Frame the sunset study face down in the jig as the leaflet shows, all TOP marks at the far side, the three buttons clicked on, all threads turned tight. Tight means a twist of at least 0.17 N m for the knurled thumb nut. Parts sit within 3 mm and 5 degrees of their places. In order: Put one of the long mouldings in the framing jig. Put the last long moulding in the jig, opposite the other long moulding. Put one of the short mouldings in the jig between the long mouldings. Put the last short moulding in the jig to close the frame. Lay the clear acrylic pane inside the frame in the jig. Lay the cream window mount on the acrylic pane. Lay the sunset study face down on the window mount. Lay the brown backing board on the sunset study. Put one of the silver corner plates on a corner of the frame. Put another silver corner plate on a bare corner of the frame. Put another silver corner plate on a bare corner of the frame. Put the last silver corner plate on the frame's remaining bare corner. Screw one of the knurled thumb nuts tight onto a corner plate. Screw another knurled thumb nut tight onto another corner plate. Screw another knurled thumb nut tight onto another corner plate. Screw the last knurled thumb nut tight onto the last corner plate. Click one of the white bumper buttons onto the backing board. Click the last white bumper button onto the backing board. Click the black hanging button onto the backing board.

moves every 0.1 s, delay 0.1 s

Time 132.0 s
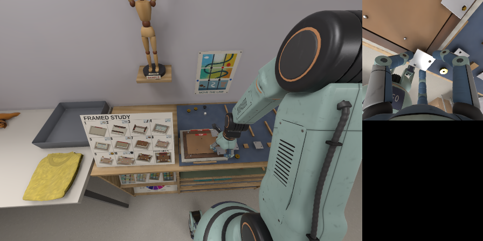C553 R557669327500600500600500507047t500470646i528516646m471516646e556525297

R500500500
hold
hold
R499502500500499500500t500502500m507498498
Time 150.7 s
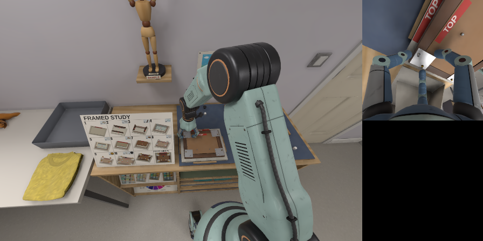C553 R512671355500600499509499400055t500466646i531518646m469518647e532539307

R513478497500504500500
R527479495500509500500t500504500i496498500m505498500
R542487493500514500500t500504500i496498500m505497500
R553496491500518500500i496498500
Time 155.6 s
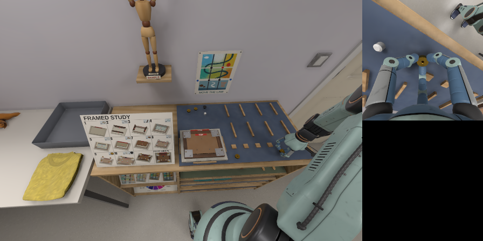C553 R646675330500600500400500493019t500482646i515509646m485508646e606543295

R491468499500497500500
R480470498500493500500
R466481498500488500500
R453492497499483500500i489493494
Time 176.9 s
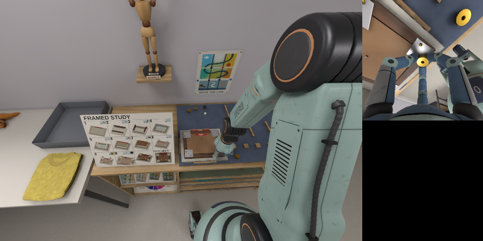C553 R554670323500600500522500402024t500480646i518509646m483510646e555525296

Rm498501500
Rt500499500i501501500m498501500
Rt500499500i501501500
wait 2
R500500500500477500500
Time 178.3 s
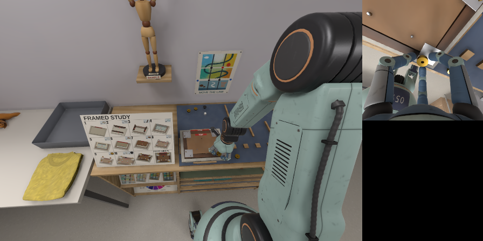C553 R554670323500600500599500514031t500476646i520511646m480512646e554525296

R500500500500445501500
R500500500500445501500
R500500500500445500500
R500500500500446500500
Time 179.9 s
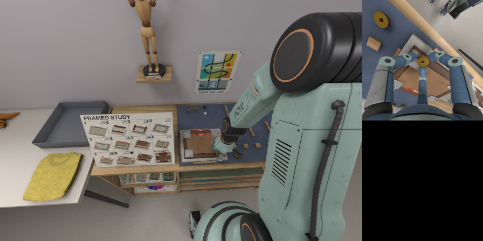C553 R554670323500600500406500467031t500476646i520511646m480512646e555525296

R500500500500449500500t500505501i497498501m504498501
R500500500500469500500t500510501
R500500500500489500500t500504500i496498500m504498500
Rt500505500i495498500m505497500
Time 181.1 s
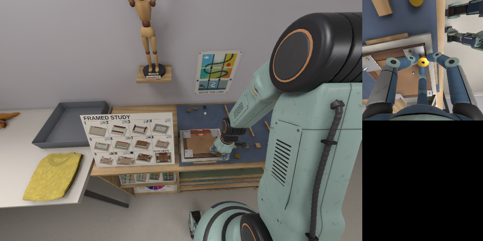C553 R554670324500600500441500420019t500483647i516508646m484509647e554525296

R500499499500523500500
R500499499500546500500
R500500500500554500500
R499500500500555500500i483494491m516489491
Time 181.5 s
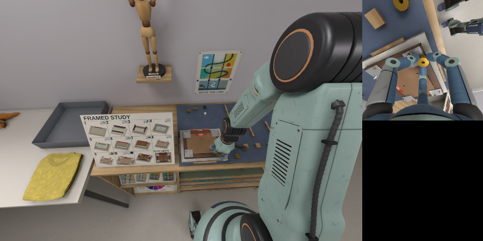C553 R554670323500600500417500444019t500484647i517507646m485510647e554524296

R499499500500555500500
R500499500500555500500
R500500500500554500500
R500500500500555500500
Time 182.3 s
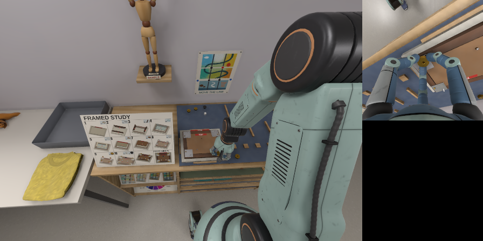C553 R554670323500600500452500588019t500484646i516508646m484510647e555524296

R500500500500554500500
R500500501500555500500
R501499500500555500500
R501499500500554500500
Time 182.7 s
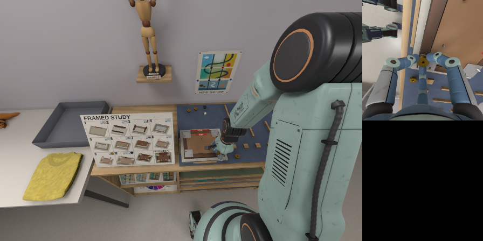C553 R554670323500600500533500595019t500484646i516508646m484509647e555525296

R501500500500555500500
R501500500500555500500
R501499500500554500500
R501499500499555500500
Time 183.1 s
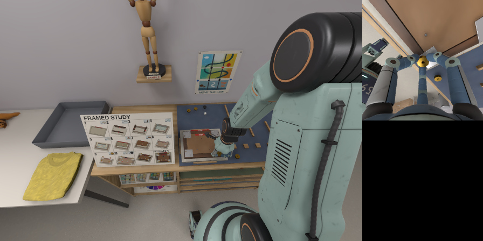C553 R554670323500600500592500540019t500484646i516508646m484509646e555524296

R501500500499555500500
R501500499500555499500
R501499499500555499500
R501499499500555500500
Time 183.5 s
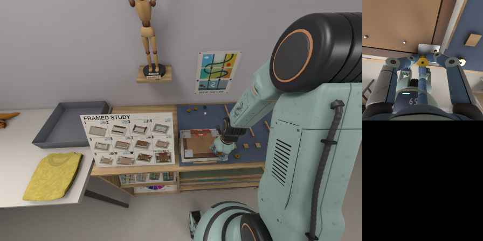C553 R554670323500600500591500459019t500484647i516508646m484508646e554525296

R501500500500555500500
R501500499500551500500t500510496i487496494m512493494
R500499499500531500500t500503499i495499498m504497498
Rt500499500i501500500m499501500
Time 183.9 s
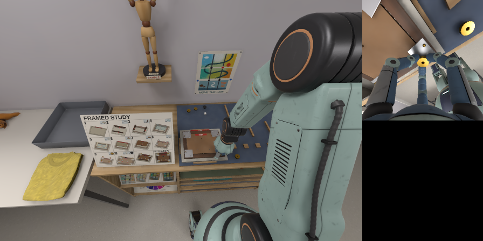C553 R554670323500600500528500404019t500483647i516508646m484508647e555524296

Rt500497500i503501500m498501500
R500500500t500495500i504503500m496502500
Rt500494499i505504500m496503500
Ri502502500m498502500
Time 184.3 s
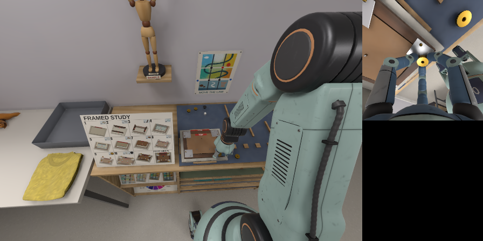C553 R554670323500600500525500403025t500480647i519509646m481510647e555524296

Rt500498500i501501500
hold
hold
R500500500500477500500
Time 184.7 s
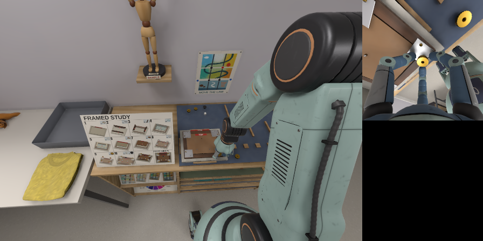C553 R554670323500600500525500403032t500476647i521512646m479512647e555524296

R500500500500454500500
R500500500500446500500
R500500500500446500500
R500500500500445500500
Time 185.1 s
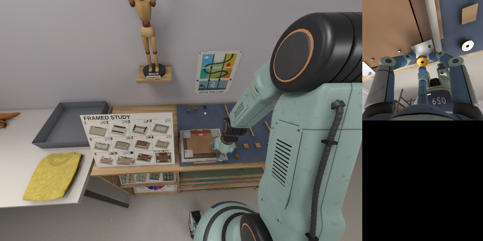C553 R554670323500600500579500438032t500476647i521512646m479512647e555525296

R500500500500445500500
R500500500500446500500
R500500500500445501500
R500500500500444501500
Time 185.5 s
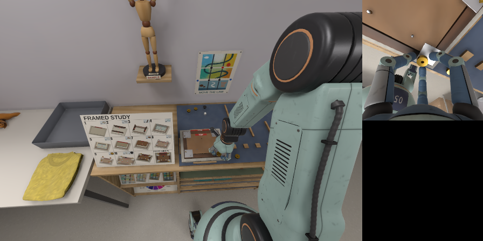C553 R554670323500600500599500516032t500476647i521512646m479512647e554525296

R500500500500444500500
R500500500500445500500
R500500500500445500500
R500500500500445500500
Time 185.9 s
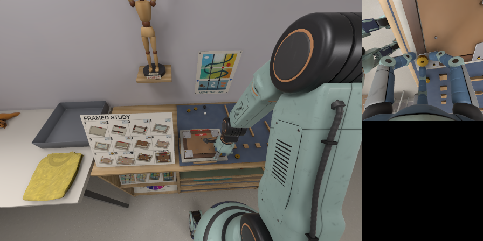C553 R554670323500600500545500590032t500476647i521512646m479512647e555525296

R500500500500444500500
R500500500500445500500
R500500500500445500500
R500500500500445500500
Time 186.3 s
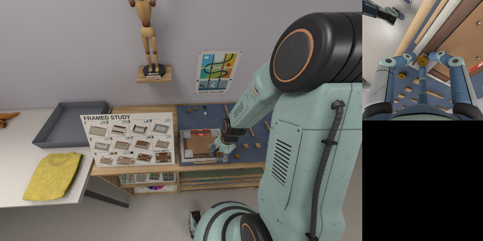C553 R554670323500600500473500596032t500476647i521512646m479512647e554524296

R500500500500445500500
R500500500499444500500
R500500500499445500500
R500500500500445500500
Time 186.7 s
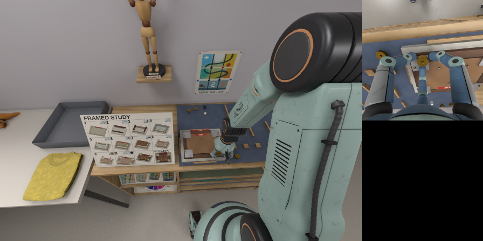C553 R554670323500600500410500543032t500476647i521512646m479512647e554525296

R500500500500446501500
R500499500500445501500
R500500500500445500500
R500500500500445500500
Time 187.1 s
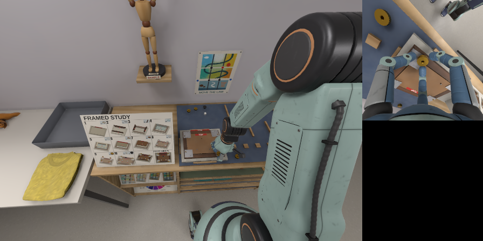C553 R554670323500600500407500463032t500476647i521512646m479512647e555524296

R500500500500448500500t500506500i495497500m505497500
R500500500501468500500i491495500
R500500500t500506500i496498500
R500500500500499500500t500506500i495498500m505497500
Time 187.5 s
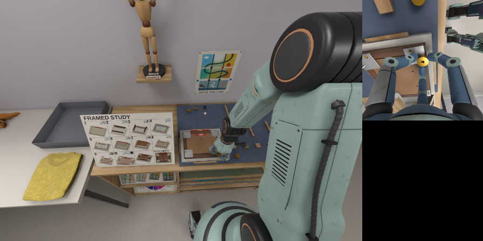C553 R554670323500600500445500417022t500481647i517509647m483510647e554524296

Rt500504498i496498498m505498498
Rt500508496i489494494m511494494
R500500500500500500500t500509495i487492493m512493493
Ri488493493
hold
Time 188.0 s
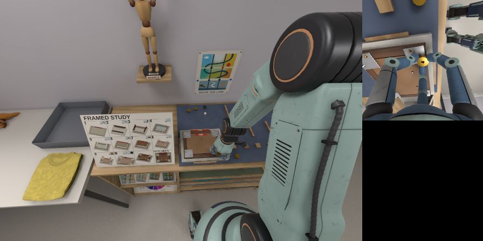C553 R554670323500600500445500417019t500483647i516509647m485509646e554525296

hold
R500500500500522500500
R500500500500545500500
R500499500500553500500i488494494
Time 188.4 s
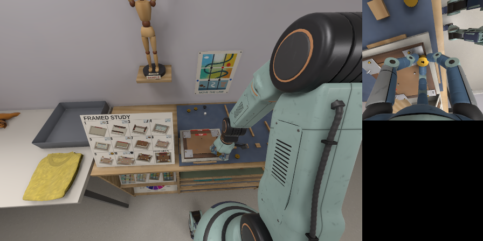C553 R554670323500600500427500431019t500482647i516508646m485509646e554525296

R500499500500553500500t500510495i486493493m513492493
R500500500500552500500t500512494i484492491m515491491
R500500500500553500500i484491491
R500500500500553500500
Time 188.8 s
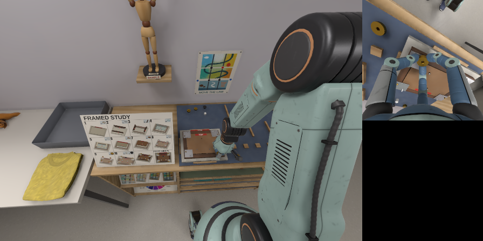C553 R554670323500600500400500505019t500483646i515509646m485509646e554525296

R500499500500552500500
R500499500499553500500
R500500500500554500500
R500500500500553500500
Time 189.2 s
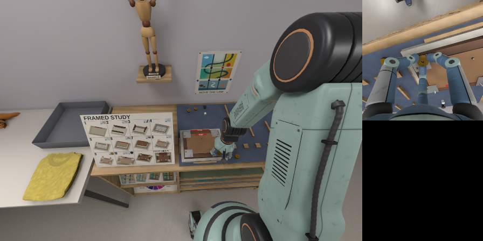C553 R554670324500600500434500576019t500483646i516508646m485509646e555525296

R500499500500552500500
R500499500500553500500
R500500500500553500500
R500500500500553500500
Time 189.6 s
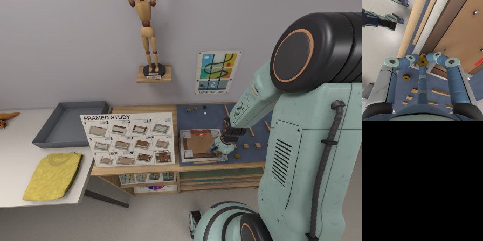C553 R554670323500600500509500600019t500483646i516508646m485509646e555525296

R500499500500552500500
R500499500500553500500
R500500500500549500500
R500500500500530500500
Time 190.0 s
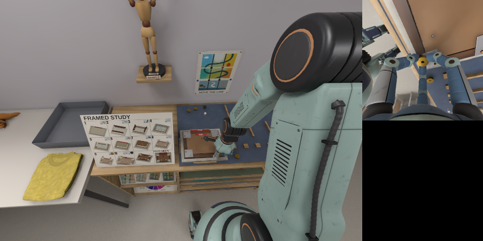C553 R554670323500600500577500564019t500483646i516508646m485509646e555525296

R500499500500511500500
Rt500510495i486494493m512492493
Rt500508496i488495494m509493495
R500500500500502500500t500511495i485494493m512492493
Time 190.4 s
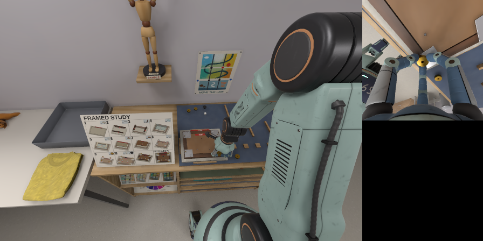C553 R554670323500600500587500549019t500483646i516508646m485509646e555525296

R500500500500512500500t500515493i481491489m517489490
R500500500500522500500t500513494i482492491m516490491
R500499500500526500500t500511495i485493492m514491492
R500499500500526500500
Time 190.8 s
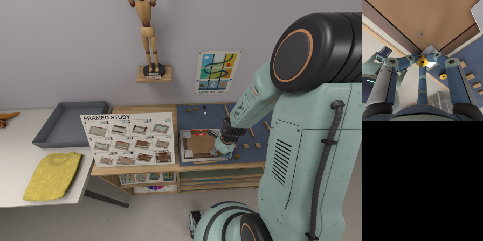C553 R554670323500600500596500528019t500483646i515509646m485509646e555525296

R500500500500525499500
R500500500500523499500
R500499500500520500500
R501499500500517500500t500512494i483493491m514490491
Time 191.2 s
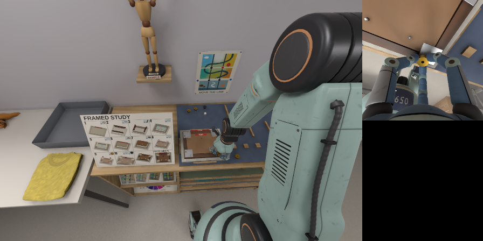C553 R554670323500600500599500488019t500483646i516508646m485509646e554525296

R501500500500515500500t500514493i481492490m516488490
R500500500500512500500t500516492i479491488m518487489
R500499500500510500500t500517491i478491487m518487488
R500499500500509500500
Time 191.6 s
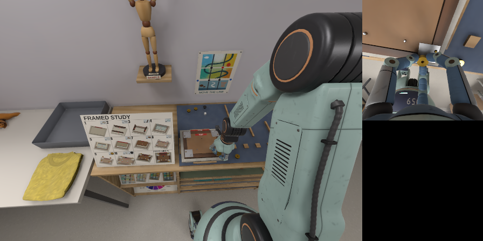C553 R554670323500600500596500471019t500483646i516508646m486509646e555525296

R500500500500508500500i477491487
R500500500500506500500
R501499500500504500500
hold
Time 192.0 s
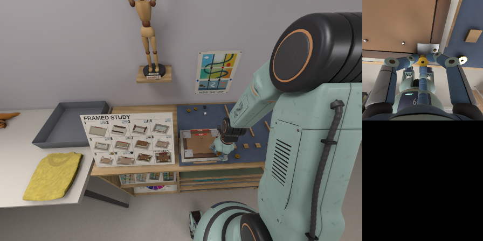C553 R554670323500600500592500462019t500483646i516507646m486510646e554525296

Rt501516492i477492487m517485488
hold
hold
R500499500500503500500
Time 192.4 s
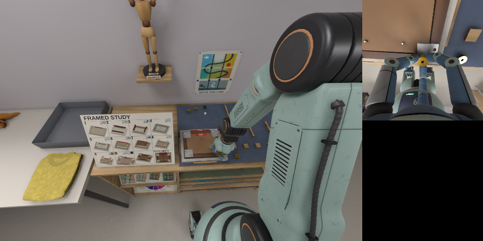C553 R554670323500600500592500461019t500483646i516507646m486510646e555525296

R500499500500507500500
R500500500500508500500
R500500500500508500500
R501499500500507500500t501516492i476493487m517484488
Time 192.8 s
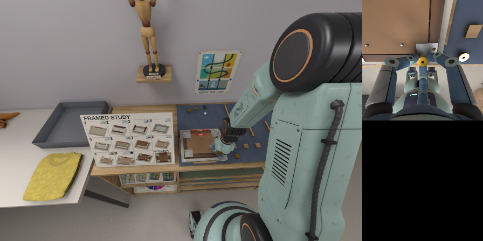C553 R554670323500600500588500453019t500483646i516507646m486510646e555525296

R501499500500506500500
hold
hold
Rt501513494i481496491m514488491
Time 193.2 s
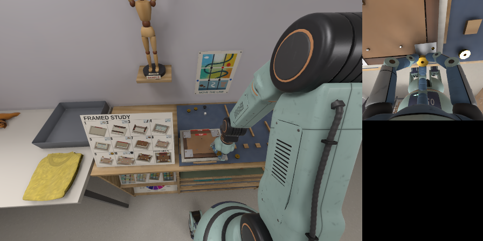C553 R554670324500600500585500447019t500483646i516507646m485509646e555525296

Rt500504498i494499497m505496497
Rt500499500i501501500m500502500
Rt500496500i503502500m499503500
Rt500495500i504503500m497504500
